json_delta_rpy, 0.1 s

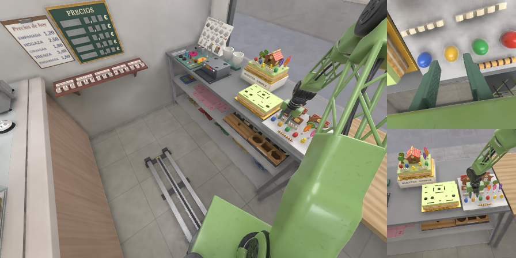R 837 6 49, -1 0 -100, -44 -90 0, 40. Camera 6 230 760, 54 29 -79, 47 -88 0

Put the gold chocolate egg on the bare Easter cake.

{"arm": {"position": {"x": 0.1, "y": 0.0, "z": -13.8}}}
